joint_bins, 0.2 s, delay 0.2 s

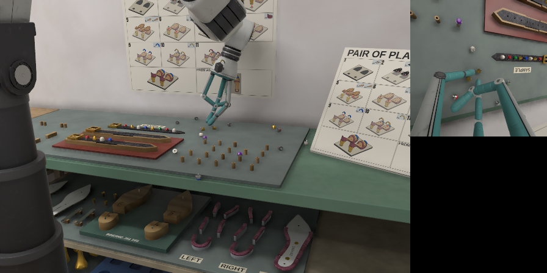R joints 53 14 -47 51 65 -93 -40, 640 -124 44, -20 32 -93, 47 86 19, 39, tips 0 -17 199, -38 -22 123, -15 8 200. Torso joints 510. Base. Camera -457 -575 361, 88 37 -30, 38 -93 -3

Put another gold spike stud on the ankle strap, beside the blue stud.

123 128 128 135 126 130 136 58 128 128 128 128 128 128 128 128 128 128 128 128 128
